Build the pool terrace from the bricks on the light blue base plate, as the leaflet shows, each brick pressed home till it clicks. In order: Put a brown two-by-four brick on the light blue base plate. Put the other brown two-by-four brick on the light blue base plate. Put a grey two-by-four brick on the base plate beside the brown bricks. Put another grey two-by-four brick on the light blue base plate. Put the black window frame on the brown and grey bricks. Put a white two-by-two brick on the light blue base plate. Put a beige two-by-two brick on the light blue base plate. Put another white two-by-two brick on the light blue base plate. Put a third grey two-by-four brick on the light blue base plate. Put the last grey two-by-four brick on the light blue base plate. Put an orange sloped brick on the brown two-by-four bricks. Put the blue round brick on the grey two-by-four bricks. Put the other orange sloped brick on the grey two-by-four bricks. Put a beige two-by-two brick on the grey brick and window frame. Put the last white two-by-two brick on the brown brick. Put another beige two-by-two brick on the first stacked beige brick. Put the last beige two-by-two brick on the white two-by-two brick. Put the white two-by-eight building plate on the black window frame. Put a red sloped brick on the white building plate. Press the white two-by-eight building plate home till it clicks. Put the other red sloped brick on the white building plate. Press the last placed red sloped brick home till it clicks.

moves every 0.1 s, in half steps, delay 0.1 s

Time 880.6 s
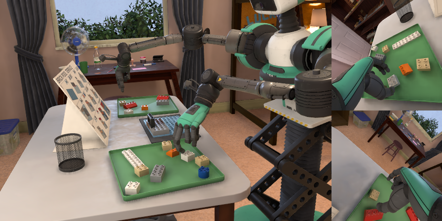C517 R440588637500600499470501595049t515503624i515590625m506543574r490541566l479539559e532527626 L514598479500600500578500563043t515482624i524425625m506424625r490460566l478461560e586546427

hold
Ri500501500
Rt500497501i502505501m499501512
Rt500491501i505509501m499514535
Rt500487499i506510500m499537547
Rt500489498i507510498m501558537
Rt500493498m501545517
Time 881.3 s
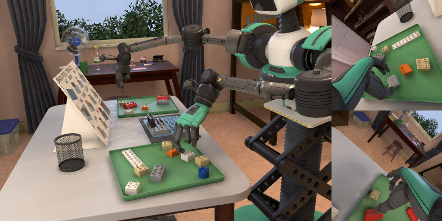C517 R440588637500600499470501595075t515493624i520600626m505565617r490541566l479539559e532527626 L513598479500600500578500563043t515482624i524425625m506424625r490460566l478461560e586546427

Rm501527502
Rm501512500
Rm500507500
Rm500504500
hold
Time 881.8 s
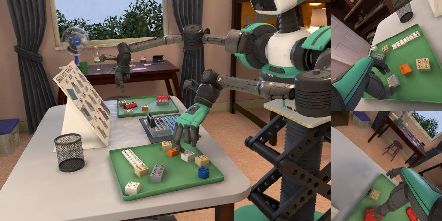C517 R440588637500600499470501595096t515488623i524605624m506606625r490541566l479539559e532527626 L513598479500600500578500563043t515482624i524425625m506424625r490460566l478461560e586546427

Rt500510502i500491502m500495500 L503504500
R501502498t500516501i500485501m500489500 L503510500
Rt500516501i500485501m500488500 L503518500
R500504500t500511500i500489500m500488500 L500524500
R499504502t500511500i500489500m500488500 L500526500t500494500i500505500m500505500
R500506500t500513500i500489500m500488500 L500520500
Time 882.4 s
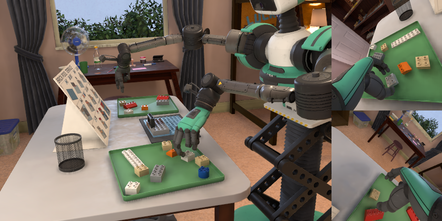C517 R440588636500600499470501595069t515505624i524588626m506592625r490541566l479539559e532527626 L514602479500600500578500563043t515482624i524425625m506424625r490460566l478461560e586547427

R501508498t500506500i500490500m500488500 L500510500i500505500m500505500
R503510500t500504500i500495500m500495500 Lt500496500i500505500m500505500
R502512501t500502500i500497500m500495500 Lt500497500i500505500m500505500
R499514502t500503500m500496500 Lt500497500i500505500m500505500
R500516500i500497500m500498500 Lt500495499i500502499m500502499
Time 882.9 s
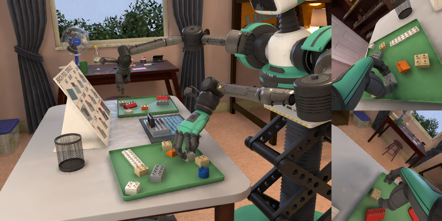C517 R440591636500600499470501595047t515515625i524576626m506579625r490541566l479539559e532528626 L514604479500600500578500563029t515476624i524432626m506432626r490460566l478461560e586549427

R500516500t500511499i499494499m500494499r500500498l500500499 Lt502479494i499509497m500508496r500500497l501500498
R500518500t500501500i500501500m500499500r500499500l500500501 L502492501t504465486i498515494m500515493
R500516500i500502500 L502474504t504461483i497519494m499518492r500500497l501500497
R501516498r500500501l500500501 L501460527498504499500i497520493m499519492r500500497l501500497
R502514501 L502456567500512500500r500500497
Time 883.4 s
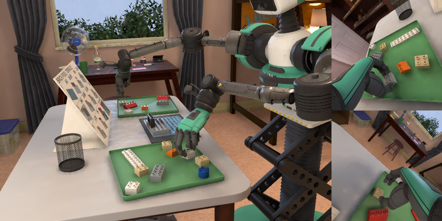C517 R439595636500600499470501595041t515519624i523575625m506575625r490540566l479539560e531530625 L514601479500600500577500563025t516473624i523433625m506433625r490460563l479461557e586548427

R502512501 L505468605500518500500r500500497l501500498e445492545
R500510500 L504482625500522500500r500500497l500500498e435496560
R500508500 L504494633500524500500e430502572
R500506500 L506500634500524500500r500499497l500500498e434508580
R500504500 L508502636500524500500e439508587
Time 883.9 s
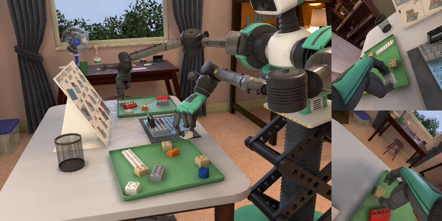C517 R440598636500600499470501595043t515518625i523576625m506576625r490540566l478539560e531531625 L515596504500600500586500551025t516473624i523433625m506433625r490460559l479461554e573547438

R500500500 L508500636500524500500e447504593
Re502508501 L507502633500524500500r499499498l500499499e454504594
L505502629502522501500e462504593
R502502501 L505508608502518501500e472506581
L503518569502512501500r500498499l500499499
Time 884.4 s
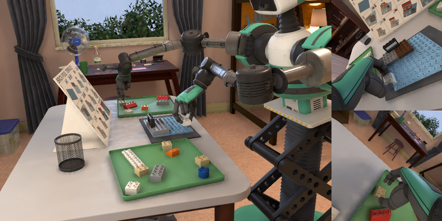C517 R440599637500600499470501595043t515518625i523576625m506576625r490540566l478539560e531533625 L516597537500600499595500532025t516473624i523433625m506433625r490459557l479460552e560548462

L502522533
hold
hold
hold
L500500500500502500500
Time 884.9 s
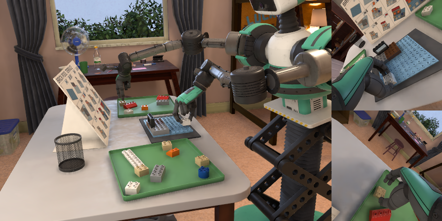C517 R440599636500600499470501595043t515518625i523576625m506576625r490540566l478539560e531533625 L517600547500600500596500527025t516473624i523433625m506433625r490457556l478459551e558550469

hold
hold
R504504495501498498500 L501500498503500500500
R505508494503498500500 L501502498504502501500
R505516497 L500504500504504501500
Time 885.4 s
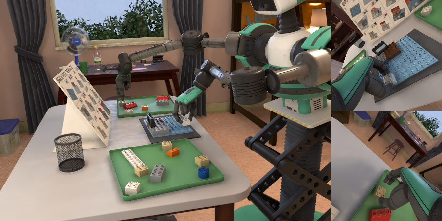C517 R440599636501600500469500595043t515518625i523576625m506576625r490540566l478539560e531533625 L517600547500600501596500526025t516473624i523433625m506433625r490457556l478459551e558550469

R503520500 L500504500
R500524500 L500502500502502501500
R500522500500498500500t500504500i500497500m500497500
R500516500t500506500i500495500m500495500 L500502500
R500508500i500495500m500495500 L500506500
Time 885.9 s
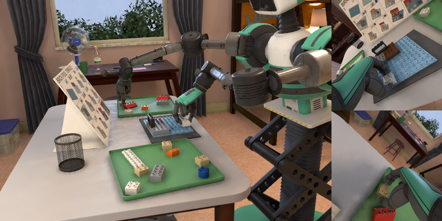C517 R440605636500600500468500595040t515519625i523574625m506574625r490540566l478539560e531535625 L516601547499600502597500524025t516473624i523433625m506433625r490457556l478459551e558550467

R500504500t500505500i500495500m500495500 L501508498
Rt500504500i500495500m500495500 L501508498
Rt500504500i500495500m500495500 L501510498t503463484l500499500
Rt500501500i500499500m500499500 L500516500
Rt501516495i499493498m500494497r500500499l501500498 L501522498
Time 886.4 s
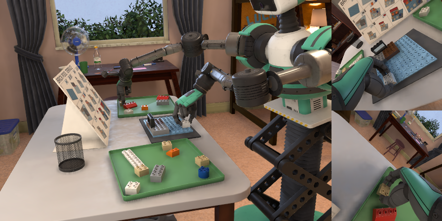C517 R440606636500600500468500595029t515524625i524568626m506568626r490540566l478539560e531536625 L516602547499600503597501524025t515473624i523433625m506433625r490457556l478459551e559551467

Rt503531488i498486495m500487494r500500497l501500497 L501524498
Rt504540482i498481493m499482491 L501526498
Rt504538483i498480493m499482492r500500497l501500497 L501528498
Ri498479493m499481492r500500497
Rl501500498 L501524498t504466486i499518495m499517494
